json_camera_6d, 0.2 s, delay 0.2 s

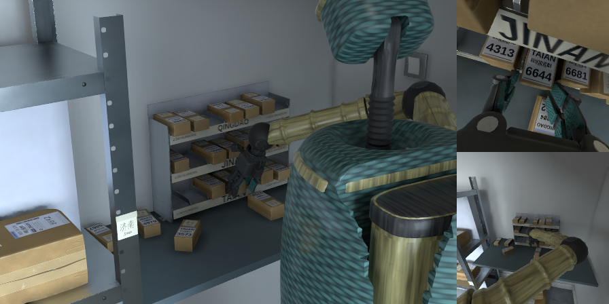R 42 113 2051, -26 70 67, 81 -22 55, 62. Base. Camera 910, -1 -94 -35
{"arm": {"position": [0.042, 0.113, 2.051], "rotation": [-0.526, -0.684, 0.506, 0.809, -0.217, 0.547], "gripper": 0.062}, "base": [0.000, 0.000, 0.000]}

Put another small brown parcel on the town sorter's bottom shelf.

{"arm": {"position": [0.080, 0.114, 2.041], "rotation": [-0.526, -0.683, 0.506, 0.808, -0.217, 0.547], "gripper": 0.062}, "base": [0.000, 0.000, 0.000]}
